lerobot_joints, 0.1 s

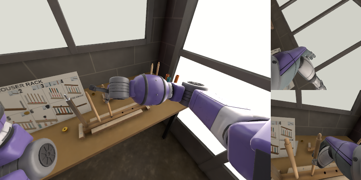R joints 87 38 -69 119 28 -86 105, 540 -53 198, 21 38 -90, 90 -42 2, 6, tips 15 36 124, 24 56 125, 7 58 125, -10 42 59. L joints 80 -2 3 129 4 -89 89, 563 156 589, 75 -65 9, -65 -76 0, 96, tips 15 12 123, 21 -106 124, 4 -106 125, -13 -107 122. Torso joints 427. Base. Head -27 40. Camera 164 -38 558, 68 -34 -65, -45 -89 0
{"right_j1.pos": 86.8, "right_j2.pos": 37.8, "right_j3.pos": -68.7, "right_j4.pos": 119.2, "right_j5.pos": 28.5, "right_j6.pos": -85.8, "right_j7.pos": 105.2, "right_grip.pos": 6, "right_thumb_x.pos": 14.6, "right_thumb_y.pos": 36.2, "right_thumb_z.pos": 124.2, "right_index_x.pos": 23.8, "right_index_y.pos": 55.9, "right_index_z.pos": 125.1, "right_middle_x.pos": 6.7, "right_middle_y.pos": 57.9, "right_middle_z.pos": 125.3, "right_ring_x.pos": -10.5, "right_ring_y.pos": 42.0, "right_ring_z.pos": 58.5, "left_j1.pos": 79.9, "left_j2.pos": -2.2, "left_j3.pos": 3.4, "left_j4.pos": 129.2, "left_j5.pos": 4.3, "left_j6.pos": -88.9, "left_j7.pos": 89.3, "left_grip.pos": 100, "left_thumb_x.pos": 15.0, "left_thumb_y.pos": 12.0, "left_thumb_z.pos": 123.1, "left_index_x.pos": 21.1, "left_index_y.pos": -105.6, "left_index_z.pos": 124.2, "left_middle_x.pos": 4.0, "left_middle_y.pos": -106.2, "left_middle_z.pos": 125.3, "left_ring_x.pos": -12.6, "left_ring_y.pos": -106.9, "left_ring_z.pos": 121.5, "t1.pos": 426.9, "forward.pos": 0.0, "left.pos": 0.0, "turn_left.pos": 0.0, "pan.pos": -26.7, "tilt.pos": 40.2}

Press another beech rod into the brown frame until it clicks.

{"right_j1.pos": 86.4, "right_j2.pos": 37.8, "right_j3.pos": -68.9, "right_j4.pos": 119.0, "right_j5.pos": 27.9, "right_j6.pos": -85.4, "right_j7.pos": 105.3, "right_grip.pos": 0, "right_thumb_x.pos": 17.3, "right_thumb_y.pos": 60.4, "right_thumb_z.pos": 114.2, "right_index_x.pos": 21.3, "right_index_y.pos": 45.3, "right_index_z.pos": 120.9, "right_middle_x.pos": 5.2, "right_middle_y.pos": 44.8, "right_middle_z.pos": 119.3, "right_ring_x.pos": -10.4, "right_ring_y.pos": 43.0, "right_ring_z.pos": 56.5, "left_j1.pos": 79.9, "left_j2.pos": -2.2, "left_j3.pos": 3.4, "left_j4.pos": 129.2, "left_j5.pos": 4.3, "left_j6.pos": -88.9, "left_j7.pos": 89.3, "left_grip.pos": 100, "left_thumb_x.pos": 15.0, "left_thumb_y.pos": 12.0, "left_thumb_z.pos": 123.1, "left_index_x.pos": 21.1, "left_index_y.pos": -105.6, "left_index_z.pos": 124.2, "left_middle_x.pos": 4.0, "left_middle_y.pos": -106.2, "left_middle_z.pos": 125.3, "left_ring_x.pos": -12.6, "left_ring_y.pos": -106.9, "left_ring_z.pos": 121.5, "t1.pos": 426.9, "forward.pos": 0.1, "left.pos": -0.1, "turn_left.pos": 0.0, "pan.pos": -26.7, "tilt.pos": 40.2}
